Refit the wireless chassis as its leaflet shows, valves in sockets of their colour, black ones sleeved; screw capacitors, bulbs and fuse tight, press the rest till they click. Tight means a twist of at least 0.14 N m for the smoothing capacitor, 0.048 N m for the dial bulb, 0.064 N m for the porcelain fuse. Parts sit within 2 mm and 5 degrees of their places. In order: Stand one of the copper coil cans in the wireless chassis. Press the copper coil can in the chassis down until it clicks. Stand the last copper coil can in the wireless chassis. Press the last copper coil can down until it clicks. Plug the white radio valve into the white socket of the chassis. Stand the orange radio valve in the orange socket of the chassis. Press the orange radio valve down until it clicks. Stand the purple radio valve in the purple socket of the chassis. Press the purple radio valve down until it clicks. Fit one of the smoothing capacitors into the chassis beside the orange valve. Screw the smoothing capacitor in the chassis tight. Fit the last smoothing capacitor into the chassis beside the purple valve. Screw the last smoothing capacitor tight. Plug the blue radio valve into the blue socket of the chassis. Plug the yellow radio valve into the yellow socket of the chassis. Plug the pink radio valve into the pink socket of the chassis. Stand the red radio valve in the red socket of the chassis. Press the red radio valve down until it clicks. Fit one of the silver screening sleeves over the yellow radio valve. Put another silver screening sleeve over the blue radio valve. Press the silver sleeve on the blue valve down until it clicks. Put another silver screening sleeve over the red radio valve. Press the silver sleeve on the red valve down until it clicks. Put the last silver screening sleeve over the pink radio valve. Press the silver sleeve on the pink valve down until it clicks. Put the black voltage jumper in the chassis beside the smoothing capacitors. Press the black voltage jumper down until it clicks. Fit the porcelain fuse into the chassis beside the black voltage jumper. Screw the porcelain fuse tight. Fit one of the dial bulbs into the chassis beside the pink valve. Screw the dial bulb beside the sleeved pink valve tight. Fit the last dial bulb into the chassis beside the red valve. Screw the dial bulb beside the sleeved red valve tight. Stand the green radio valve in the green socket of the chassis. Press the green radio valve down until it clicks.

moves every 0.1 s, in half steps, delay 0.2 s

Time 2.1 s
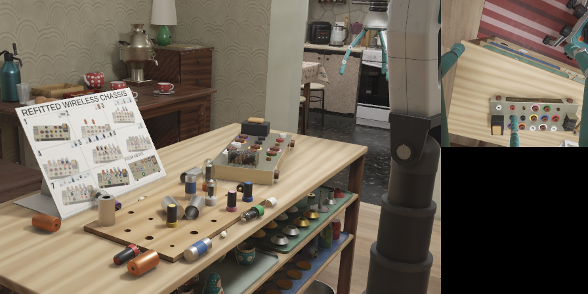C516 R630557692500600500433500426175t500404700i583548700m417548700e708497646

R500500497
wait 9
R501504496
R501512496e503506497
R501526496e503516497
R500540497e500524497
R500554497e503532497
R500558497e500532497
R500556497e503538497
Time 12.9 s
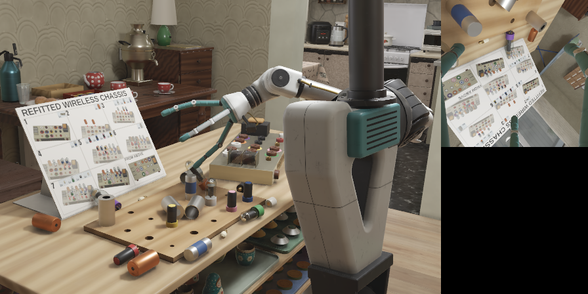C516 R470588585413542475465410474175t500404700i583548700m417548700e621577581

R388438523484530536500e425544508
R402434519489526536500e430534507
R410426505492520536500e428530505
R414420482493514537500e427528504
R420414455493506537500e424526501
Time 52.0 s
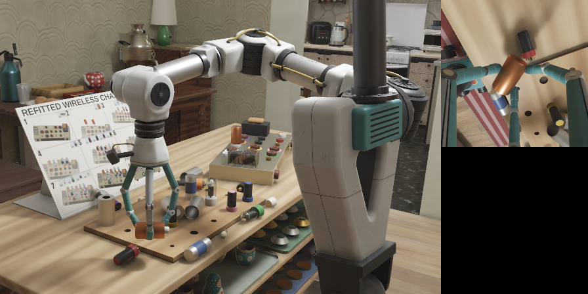C516 R469617505500600499499501600042t500469700i522513699m478513699e524532574

R510504525501574499500
R510504525501576499500
R511504523500574500500
R510506525500574500500
R510506525500574500500
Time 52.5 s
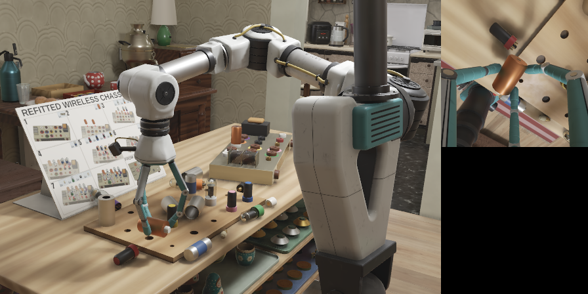C516 R471618511500600499549500587042t500469700i522513699m478513699e528529576

R511506523500574500500
R511506523500574500500
R510508525501574499500e521486513
R508508524501570499500e519482509
R508512524501564499500
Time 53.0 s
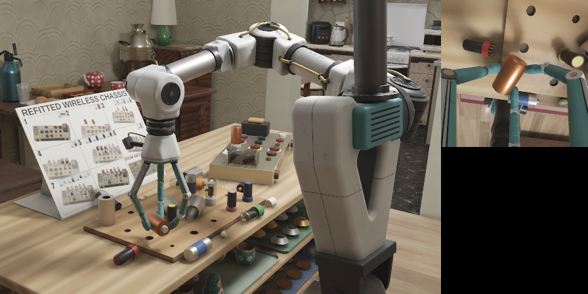C516 R473619516500600499586501551042t500469700i522513699m478513699e532527580

R511516523500554500500
R511524521500542500500
R509534516500528500500
R503540508t500511497i499493499
R501538501
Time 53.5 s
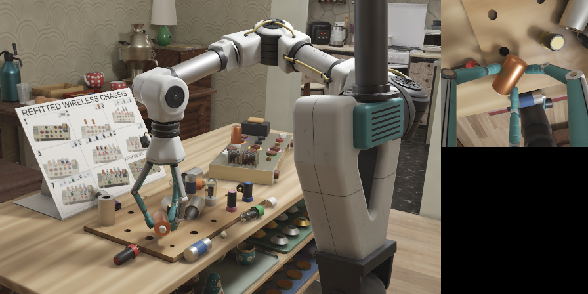C516 R475623521500600499599500517042t500469700i522513699m478512699e535527582

R501532499
R501522499
hold
hold
hold
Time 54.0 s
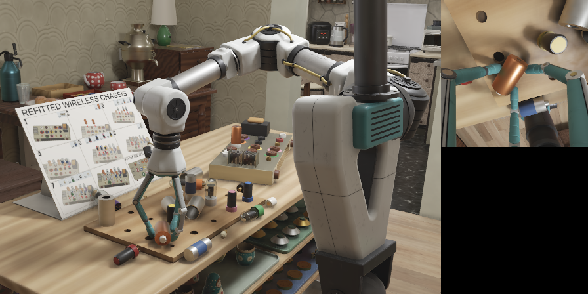C516 R475628522500600499599500515042t500469699i522513699m478513699e535529582

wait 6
Rt500506499i499496500m501497500
Rt500501500i500500501m500500501
Rt500499500i501500500m499500500
Rt500498500i502501500m498500500
Rt500498500i503501499m497501499
Rt500498500i503501500m497501500
Rt500493500i509505500m491505500
Rt500494500
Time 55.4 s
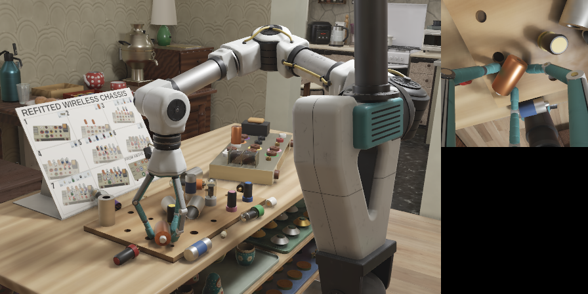C516 R475628522500600499599500515047t500466699i525514699m476514699e535530582

Rt500497500i507504500m493504500
hold
R499490499
R500472497
R499458499500496500500t500502500i497498500m503498500
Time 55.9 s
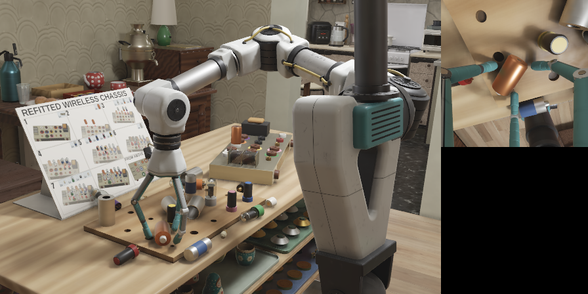C516 R475628522500600499599500515064t500461699i533519699m467519699e535530582

R500456500496490499500t500507499i492495499m508495499
R499462501490478499500t500501500i498499500m501499500
R499472504482466500500i502501501m498501501
R499482507477454501500t500498501i503502501m497502501
R498486511473446503500
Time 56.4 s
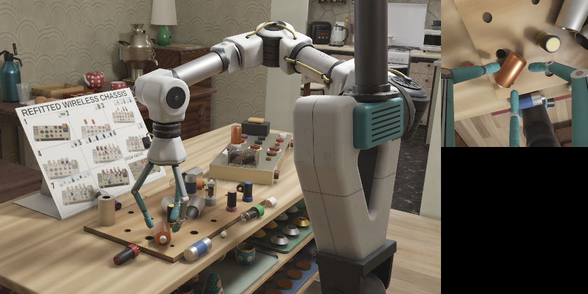C516 R475621522500600496598501522055t500465699i529517699m471517699e538528584

R498490511469440505500t500502500i496498500m503498500
R495490512466438508500t500501500i499500500m501500500
R496492513465436512500t500503499i497498499m503498499
R495492514465436515500t500501500i501500500m499500500
R495494514466438518500m500500501e532556524
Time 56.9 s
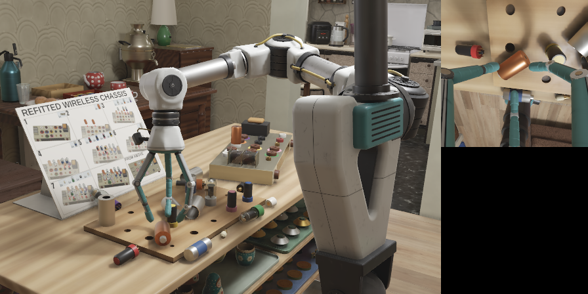C516 R474618523503597477582511556057t500465699i529517700m470517699e545539591

R494496516464440519500m499501501e527554518
R494498516466442520500t500502500i497498500m503498500
R494496516466444523500t500507499i491495498m509495498
R495498514467448524500t500502500i498499500m503499500
R495500514469452526500t500499500i502501500m498501500
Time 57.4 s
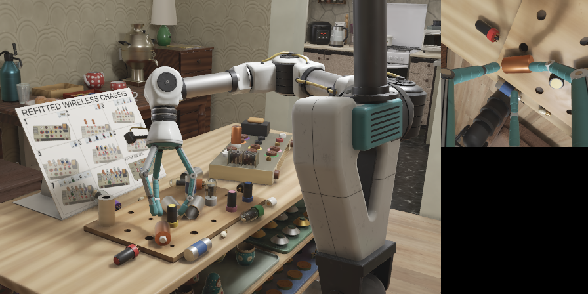C516 R473616525506589455550536579053t500467699i528516699m471516700e550551595

R495502514470456527500t500497501m496502501
R495502512470458527500m498501500
R495502512472462526500
R496502510475466526500
R496504510477470523500
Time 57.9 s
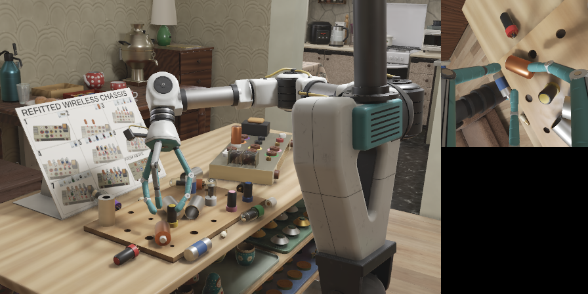C516 R473615528508579439514559579052t500467700i528516699m472516699e553561595

R496508507483476519500
R496508504488482513500
R497508503493490507500
hold
hold
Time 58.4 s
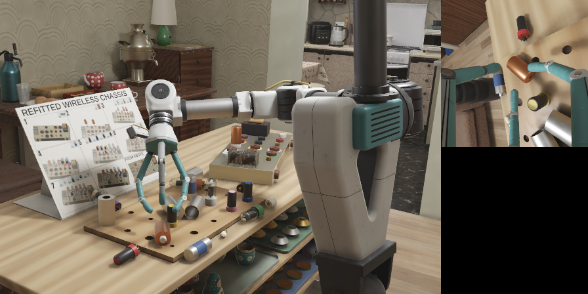C516 R472615529510571431492570571052t500467700i528516699m472516699e553567594

hold
hold
R501518487
R502534480499502499500
R504550474
R504554474
